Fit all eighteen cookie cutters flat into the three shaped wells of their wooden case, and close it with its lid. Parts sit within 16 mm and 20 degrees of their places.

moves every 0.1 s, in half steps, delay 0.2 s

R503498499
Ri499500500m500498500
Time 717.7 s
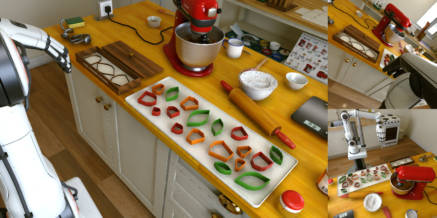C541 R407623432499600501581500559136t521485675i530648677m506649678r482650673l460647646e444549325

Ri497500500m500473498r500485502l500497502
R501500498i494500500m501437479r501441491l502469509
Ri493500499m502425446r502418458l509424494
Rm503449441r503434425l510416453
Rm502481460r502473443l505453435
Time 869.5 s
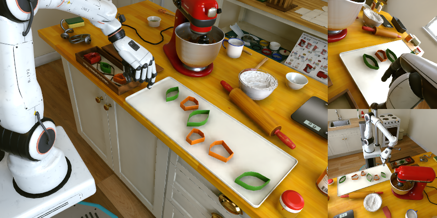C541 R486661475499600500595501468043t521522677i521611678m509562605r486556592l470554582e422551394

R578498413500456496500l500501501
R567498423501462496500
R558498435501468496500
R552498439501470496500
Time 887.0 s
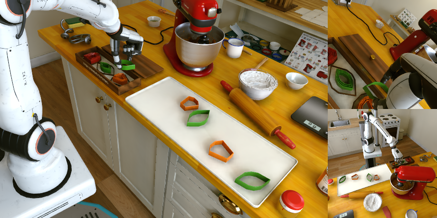C541 R464659510500600500552500585026t521534677i521600678m509563591r486560582l469559574e421551392

R446502528501536498500
R443504529499538497500
R439510534498542499500
R440516532500542500500
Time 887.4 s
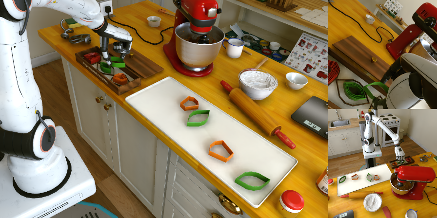C541 R453659516500600500572500569026t521534677i521600678m509563591r486560582l469559574e419551396

R453520522500532500500
R471516512500518500500
R490510504499508502500
R498504499
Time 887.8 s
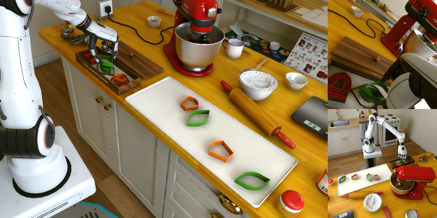C541 R442663522500600500588500548026t521534677i521600678m509563591r486560582l469559574e416554408

hold
hold
hold
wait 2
R503498497
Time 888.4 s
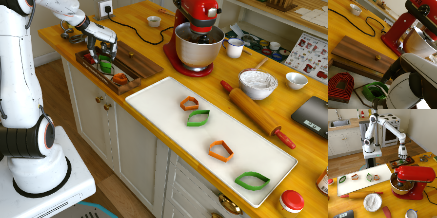C541 R441664522500600499589501546026t521534677i521600678m509563591r486560582l469559574e416555410

hold
R501498498
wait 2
R500498496
R498498493
R498500495
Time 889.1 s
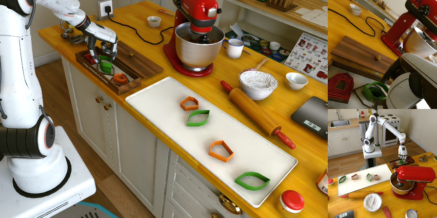C541 R442664522500600499589501546026t521534677i521600678m509563591r486560582l469559574e416555410

R499502497
R501508498
R501514496
R501520498
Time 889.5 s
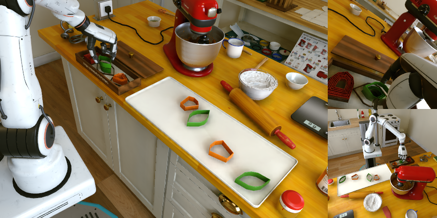C541 R441664522500600500589501546026t521534677i521600678m509563591r486560582l469559574e416555410

R498522499
R498522499
R498520499
R499514497
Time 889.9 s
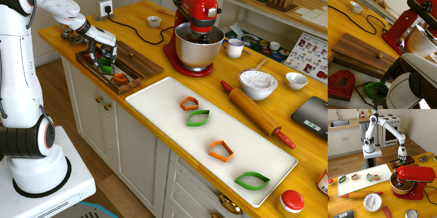C541 R441669522499600499589501546026t521534677i521600678m509563591r486560582l469559574e416556412

R501506498
R501500498
Rt499506499
hold
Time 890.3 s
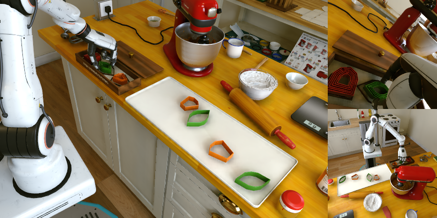C541 R441672522500600499589501546026t521534677i521600678m509563591r486560582l469559574e415557414

hold
R501500498i501494499
Rt500502500i501497500
Rt500499500i500501500
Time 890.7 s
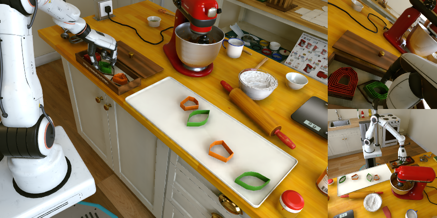C541 R441672522500600500589501546026t520534677i521600678m509563591r486560582l469559574e415557414

R501496498
R499484497t500499500i499502500
R501470498t500498500i500502500
R507456494t500496500i500504500
R515452489500504500500i500503500m500499503r500499502l500499502
R538460474500510500500t501497500i501501500m500499508r500497505l501497504
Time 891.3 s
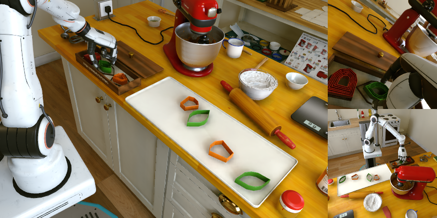C541 R441669522500600500589501546029t520532677i521603678m509563591r486560582l469559574e415556412

R563472460500516500500t501499500m500500509r500499504l501497505
R586486446500522500500i500499500m500500508r500500503l501497504
R600494438500526500500m500500506r500500503l500500502
R605498436500526500500l501500503
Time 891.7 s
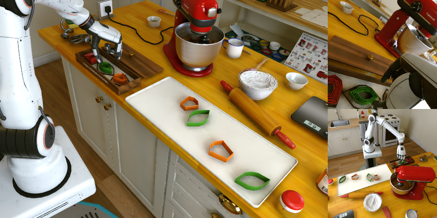C541 R449661517499600500592500539034t521528677i522605678m509562599r486558586l470556578e417554406

R608500433499526497500r500500503
R608500433499528497500r500500503l501500503
R608498433499528497500r500500503
R608498433499528497500l500501502
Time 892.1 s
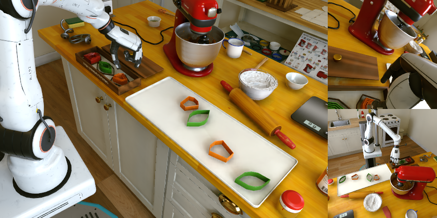C541 R472660504499600501598501521034t521528677i521605678m509562605r486558590l470555582e421552401

R608500433499528497500r500499502
R609500431499528497500
R609500431498528495500
R608500433498528495500
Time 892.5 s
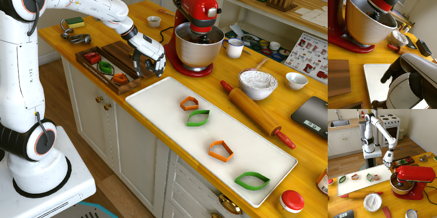C541 R496660490498600501600502500034t521528677i521605678m509562605r486558593l470555584e425553400

R608506435499528497500
R602514437499528497500
R592524442499524497500
R570528455500518496500
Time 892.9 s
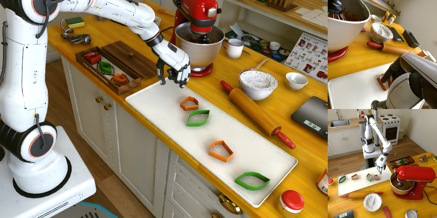C541 R520661476499600501598501479034t521528677i521605678m509562605r486557594l470556585e433554402

R546526471500512496500
R521516485
R507508494499502497500
hold
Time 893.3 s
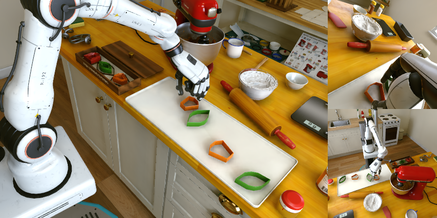C541 R536666467499600501594501466034t521528677i521605678m509562605r486557594l470556585e441557405

R500500500499500497500
hold
R498498499
hold
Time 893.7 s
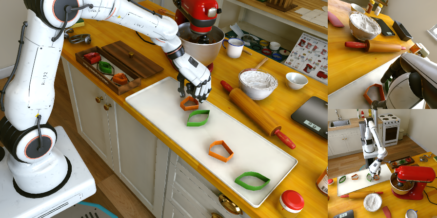C541 R537668466500600500594500465034t521528677i521605678m509562605r486557594l470556585e442558406

hold
hold
R496498499
hold
R499498497
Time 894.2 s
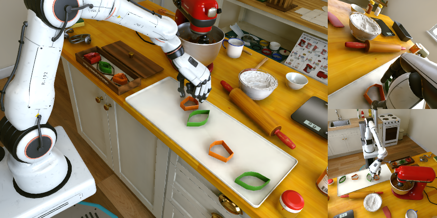C541 R537668467500600500594500465034t521528677i521605678m509562605r486557594l470556585e442558406

hold
hold
Rt500495500i500505500
Rt500493500i500507500
R500498496502502501500
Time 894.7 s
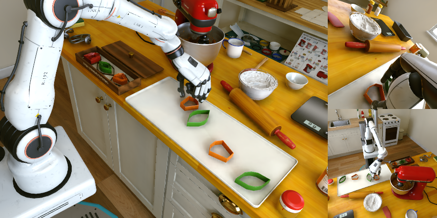C541 R537668467500600500594500465034t521528677i521605678m509562605r486557594l470556585e441558406

R500498494
R500500496
R499504497
R498510499
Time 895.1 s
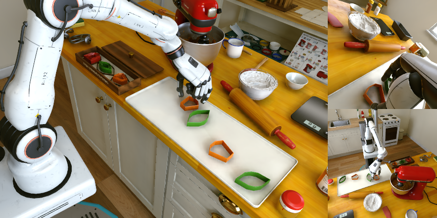C541 R537668466500600501593500464044t521522677i521612678m509562605r486557594l470556585e442558406

R499516497
R499518497
R499516497
R499512497
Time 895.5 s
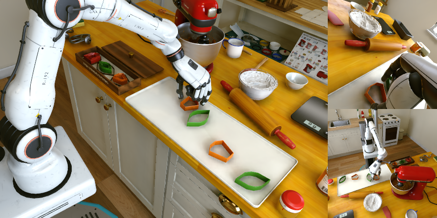C541 R537671466500600501593500464044t521521677i521612678m509562605r486557594l470556585e442558407

R499506497
hold
hold
Rt500505500i500497500
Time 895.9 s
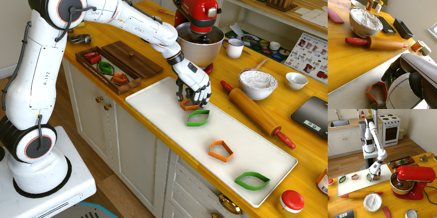C541 R537673466500600501593500464044t521521677i521612678m509562605r486557594l470556585e443559408

Rt500508500i500495500
Ri500494500
Rt500501500i500499500
Rt501503499i501495499m500500499r500500499l500500499
Rt501506499i501493499m500500495r500500496l501500496
hold
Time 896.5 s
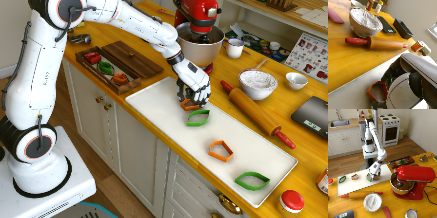C541 R537673466500600501593500464037t521526677i521609678m509562605r486557594l470556585e443559408

R498494499t500507499m500500495r500500496l501501496
R498484499m500500496r500500496l501501496
R496468499m500500496r500500496
R494454500500498500500m500500496r500501496l500501497
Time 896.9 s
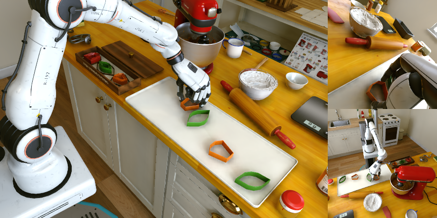C541 R537673466500600501593500464036t521527677i522607678m509562599r486557589l470556580e443559408

R483446506500488500500m500500496r499501497l500501497
R465448516500476500500
R442462526500462500500m500501498r499502498l500501498
R424478534499452502500
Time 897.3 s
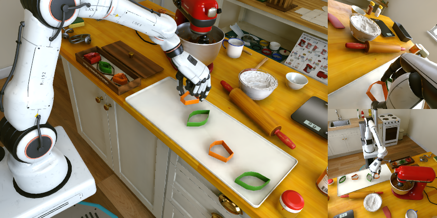C541 R535664467500600501595500468036t521527676i521607678m509562594r486558584l470558576e439556404

R414490539499446502500
R410494542501440503500
R408498543501440503500
R410498542502442501500
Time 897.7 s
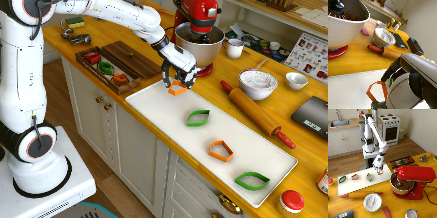C541 R520659474500600500600500502037t521527676i521607678m509563592r486559582l469559574e429552396

R410500542503440503500
R408500543503440503500
R409498544503440503500
R410498542502440505500
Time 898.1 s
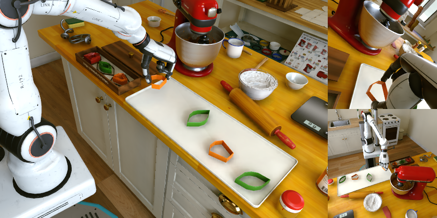C541 R500659484501600499589500546037t521527676i521607678m509563592r486559582l469559574e421550387

R415500540502444505500
R422502538503450503500
R423508536503450503500
R423512536502450505500
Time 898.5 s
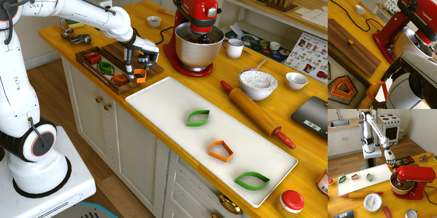C541 R480659493501600499560500580037t521527676i521607678m509563592r486559582l469559574e418550384

R434516532502456505500
R450518523502468505500
R470514512502482505500
R485508505502492505500
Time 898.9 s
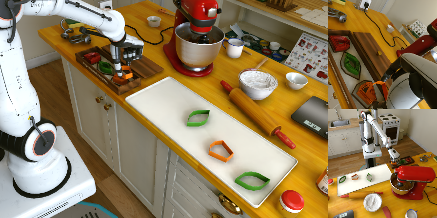C541 R464661500502600499528500596037t521527676i521607678m509563592r486559582l469559574e419550386

R496504500
hold
hold
hold
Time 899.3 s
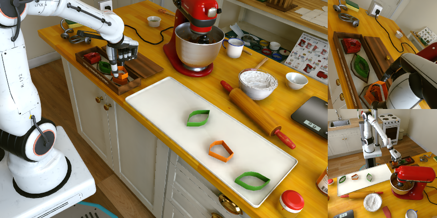C541 R460664502500600500519500598037t521527676i521607678m509563592r486559582l469559574e420550388

hold
hold
R501500496
hold
R501498498
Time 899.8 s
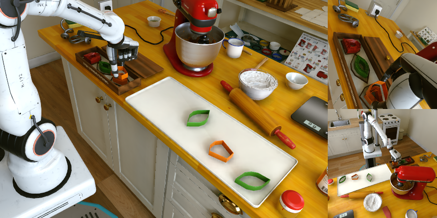C541 R460664502500600500519500598037t521527676i521607678m509563592r486559582l469559574e420550388

hold
R501498498
R501498498501500498500
R501498496501498496500
R500498494501498496500
R502500494501498496500
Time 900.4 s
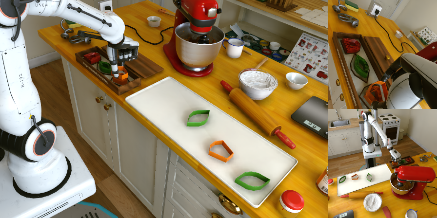C541 R460664502500600500520500598037t521527676i521607678m509563592r486559582l469559574e420550388

R501504496
R501510498
R501516498
R498520499
